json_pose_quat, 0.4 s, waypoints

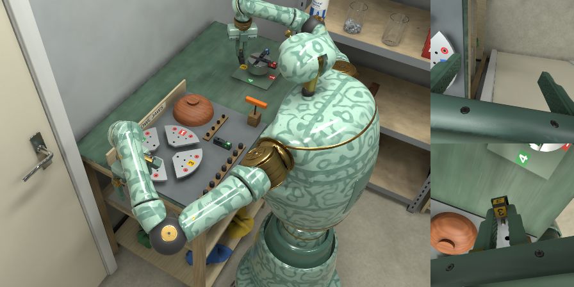R 523 -307 195, -1 0 -100, -73 -68 1, 16. L 422 420 169, -1 0 -100, -1 100 0, 110. Base. Camera -203 908 1178, 38 -56 -74, -81 -59 2
{"right": {"position": [0.523, -0.307, 0.195], "rotation": [0.001, 0.917, -0.399, -0.005], "gripper": 0.016}, "left": {"position": [0.422, 0.420, 0.169], "rotation": [0.004, 0.005, -1.000, -0.001], "gripper": 0.110}, "base": [0.000, 0.000, 0.000]}

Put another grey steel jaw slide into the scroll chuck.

{"right": {"position": [0.577, -0.387, 0.158], "rotation": [0.003, 0.996, -0.089, 0.002], "gripper": 0.000}}
